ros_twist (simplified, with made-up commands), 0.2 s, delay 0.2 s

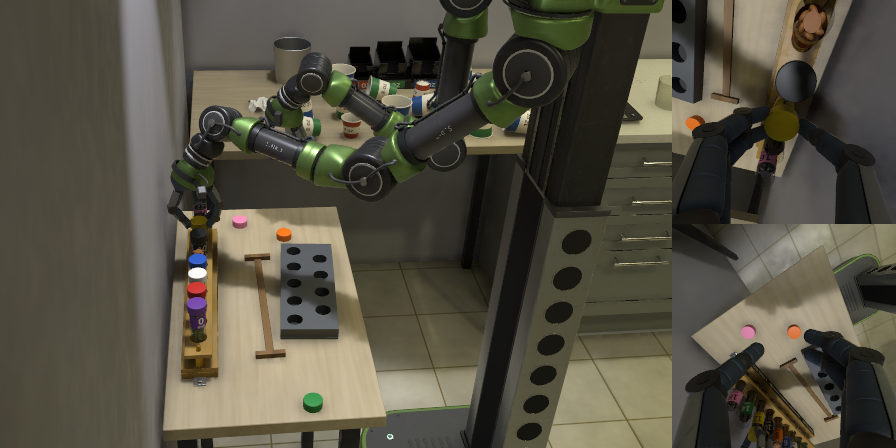R 446 -297 1072, 0 0 -100, -90 44 0, 43, tips 0 -31 146, 12 30 146, -12 30 146. L 651 -103 1026, -4 0 -100, 98 17 -4, 26, tips 0 21 144, 12 -23 146, -12 -22 145. Base. Camera 591 1386 1984, -14 -83 -54, -99 13 4

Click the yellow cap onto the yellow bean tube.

right_twist: {linear: {x: -0.002, y: 0.000, z: 0.001}, angular: {x: 0.00, y: 0.00, z: 0.00}}
right_gripper: {position: 0.044}
right_thumb: {thumb_x: 0.000, thumb_y: 0.000, thumb_z: 0.000}
right_index: {index_x: 0.000, index_y: 0.000, index_z: 0.000}
right_middle: {middle_x: 0.000, middle_y: 0.000, middle_z: 0.000}
left_twist: {linear: {x: -0.006, y: 0.001, z: -0.033}, angular: {x: 0.00, y: 0.00, z: 0.00}}
left_gripper: {position: 0.011}
left_thumb: {thumb_x: 0.000, thumb_y: 0.000, thumb_z: 0.000}
left_index: {index_x: 0.000, index_y: 0.006, index_z: -0.004}
left_middle: {middle_x: 0.000, middle_y: 0.000, middle_z: 0.000}
cmd_vel: {linear: {x: 0.000, y: 0.000}, angular: {z: 0.00}}
